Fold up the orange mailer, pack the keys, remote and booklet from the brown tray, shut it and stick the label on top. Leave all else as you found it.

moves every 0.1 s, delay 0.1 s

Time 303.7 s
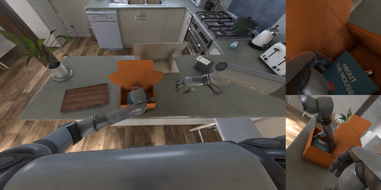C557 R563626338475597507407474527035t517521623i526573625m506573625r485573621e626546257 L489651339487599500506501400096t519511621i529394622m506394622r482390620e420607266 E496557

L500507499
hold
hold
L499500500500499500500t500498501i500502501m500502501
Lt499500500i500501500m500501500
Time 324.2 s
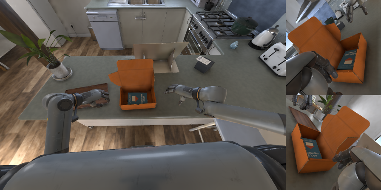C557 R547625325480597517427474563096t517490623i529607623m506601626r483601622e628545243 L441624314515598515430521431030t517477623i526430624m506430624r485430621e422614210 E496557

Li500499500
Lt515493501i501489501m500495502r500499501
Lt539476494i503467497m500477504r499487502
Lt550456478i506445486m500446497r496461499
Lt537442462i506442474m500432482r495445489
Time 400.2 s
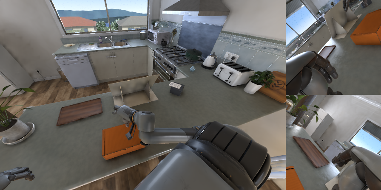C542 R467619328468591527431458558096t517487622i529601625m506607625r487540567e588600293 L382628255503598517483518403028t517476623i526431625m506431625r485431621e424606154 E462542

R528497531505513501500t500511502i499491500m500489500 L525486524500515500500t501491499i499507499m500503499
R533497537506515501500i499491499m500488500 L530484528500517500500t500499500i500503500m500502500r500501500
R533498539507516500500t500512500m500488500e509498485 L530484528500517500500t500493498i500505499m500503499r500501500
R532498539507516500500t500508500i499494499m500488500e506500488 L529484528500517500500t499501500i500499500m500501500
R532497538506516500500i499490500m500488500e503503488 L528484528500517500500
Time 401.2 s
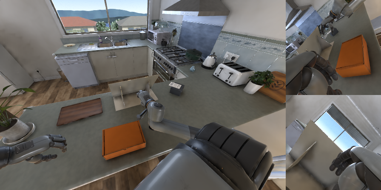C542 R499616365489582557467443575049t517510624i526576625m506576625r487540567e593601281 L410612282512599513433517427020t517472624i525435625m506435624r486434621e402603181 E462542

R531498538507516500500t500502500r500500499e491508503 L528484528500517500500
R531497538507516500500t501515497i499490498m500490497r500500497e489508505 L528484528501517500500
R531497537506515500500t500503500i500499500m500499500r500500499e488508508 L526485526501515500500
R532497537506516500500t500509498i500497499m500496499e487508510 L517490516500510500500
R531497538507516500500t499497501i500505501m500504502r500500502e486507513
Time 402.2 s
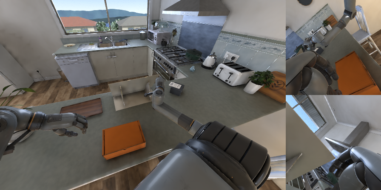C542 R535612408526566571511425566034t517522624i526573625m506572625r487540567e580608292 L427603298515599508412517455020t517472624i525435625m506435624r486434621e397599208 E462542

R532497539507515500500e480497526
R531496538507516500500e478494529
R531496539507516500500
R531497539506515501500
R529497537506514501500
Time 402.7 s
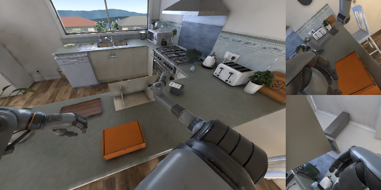C542 R553611429547558567529418550035t517521624i526573625m506573625r487540567e568605306 L426603298515599508412517455020t517472624i525435625m506435624r486434621e396599208 E462542

R518497523504509500500
R506498507
hold
hold
hold
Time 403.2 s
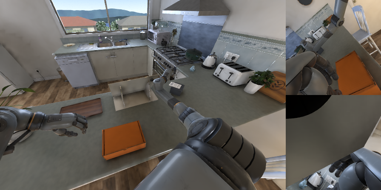C542 R562610439555554563536416541035t517521624i526573625m506573625r487540567e560601315 L426603298515599508412517455020t517472624i525435625m506435624r486434621e396598207 E462542

hold
R500500500
L500500501
R501499499 L500500500
hold
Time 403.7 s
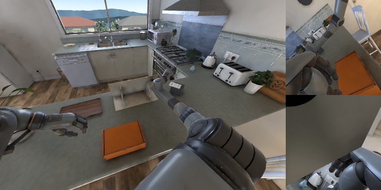C542 R562610439555554563536416541035t517521624i526573625m506573625r487540567e560601315 L426603298515599508412517455020t517472624i525435625m506435624r486434621e396598207 E462542

hold
hold
R500502500 L500502500
R500507500e501507500 L500507500e502509500
R500514500e501515500 L500514500e501517501
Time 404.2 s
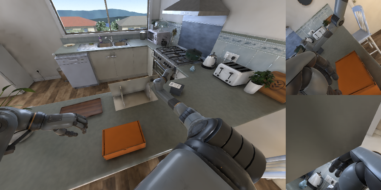C542 R562610439555554563536416541035t517521624i526573625m506573625r487540567e560601315 L426603299515599508412517455020t517472624i525435625m506435624r486434621e396598207 E462542

R500521500e501521500 L500521500e501522500
R499525500e500522500 L500525501e501523498
R500527500e499522500 L500527500e501523498
R500522500e499521500 L500523500e500521499
R500520500e500521500 L500521499e500521499
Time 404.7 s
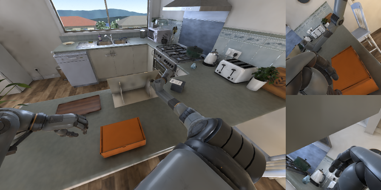C542 R562611439555554563536416541035t517521624i526573625m506573625r487540567e560600315 L426605299515599508412517455020t517472624i525435625m506435624r486434621e397598207 E462542

R500520499e500521500 L500520499e500521500
R500520500e500521500 L500520500e500521500
R500520500e500521500 L500520500e500521500
R500519500e501521500 L500519500e500520500
R500515500e502520500 L500514500e499519501
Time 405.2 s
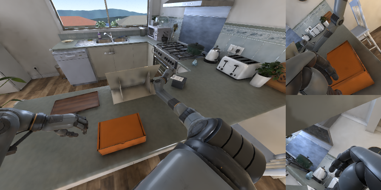C542 R562611439555554563536416541035t517521624i526573625m506573625r487540567e560600315 L426605299515599508412517455020t517472624i525435625m506435624r486434621e397598207 E462542

R500507500e501513500 L500507500e499512501
hold
hold
hold
hold
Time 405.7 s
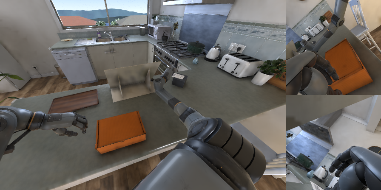C542 R562609439555554563536416541035t517521624i526573625m506573625r487540567e561601315 L426603299515599508412517455020t517472624i525435625m506435624r486434621e397599208 E462542

R505511507499500501500
R511521514
R514523516498500501500
R514520516498500501500
R512513514499500501500
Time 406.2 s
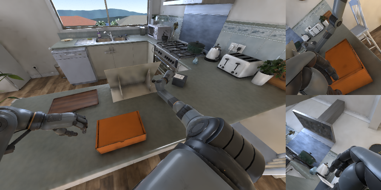C542 R567617445554557562537418543035t517521624i526573625m506573625r487540567e557599318 L426603299515599508412517455020t517472624i525435625m506435624r486434621e397599208 E462542

R511506513 L500500499
R511502512
R510500511
R506500507
hold
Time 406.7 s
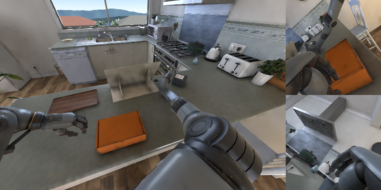C542 R572620452554557562538418543035t517521624i526573625m506573625r487540567e551592325 L426603299515599508412517455020t517472624i525435625m506435624r486434621e397599208 E462542

hold
R500500499
Rt500504500i500497500m500497500
Rt500506500i500495500m500495500
Rt500506500i500495500m500495500
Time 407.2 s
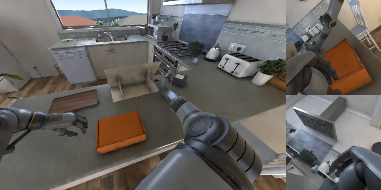C542 R573620452554557562538418543032t517523624i526571625m506571625r487540567e550592326 L426603299515599508412517455020t517472624i525435625m506435624r486434621e397599208 E462542

Rt500505500i499495500m500494500
Rt500504500i499495500m500494500
Rt500504500i499495500m500494500
Rt500504500i499494500m500494500
Rt500505500i499494500m500494500
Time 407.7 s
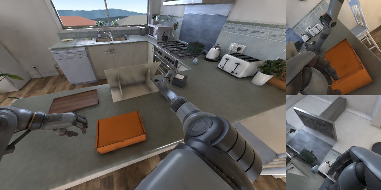C542 R573620452554557562538418543016t517530624i525563625m506562625r487540567e550592326 L426603299515599508412517455020t517472624i525435625m506435624r486434621e397599208 E462542

Rt500505500i499494500m500494500
Rt500505500i499494500m500499500
Rt500505500i499494500m500500499
Rt500505500i500499500
Rt500505500i500499499
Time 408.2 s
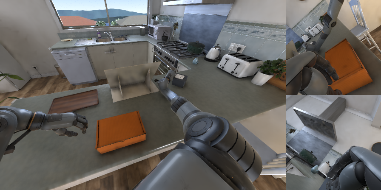C542 R572620452554557562537418543004t517538624i524557626m506559625r487540567e550592326 L426603299515599508412517455020t517472624i525435625m506435624r486434621e397599208 E462542

Rt500502499i500494498m500497499
Rt501505498i499492498m500495499r500500498
Rr500500497
hold
Rr500500497
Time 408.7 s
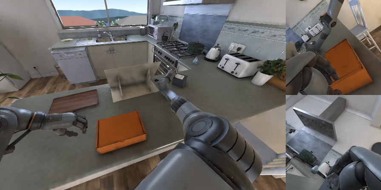C542 R573620452554557562537418543000t517542623i524556626m506557625r487540564e550592326 L426603299515599508412517455020t517472624i525435625m506435624r486434621e397599208 E462542

Rm500497498
Rr500501498
hold
R499501500i499493498r500501499
R496496501t500505498i499493497m500496498r500500499
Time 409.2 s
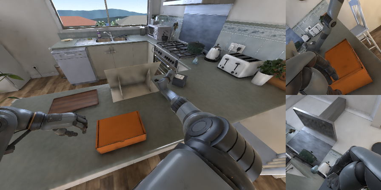C542 R573620452554557562537418543000t517542623i524556626m506557624r487541562e550592326 L426603299515599508412517455020t517472624i525435625m506435624r486434621e397599208 E462542

R491489503i499492497r500500498
R485482502t501509497m500496499r500501498
R483478498t502511496m500496499r500501498
R483476494t502512496i499494498r500501498
R483474492m500496498r500501498
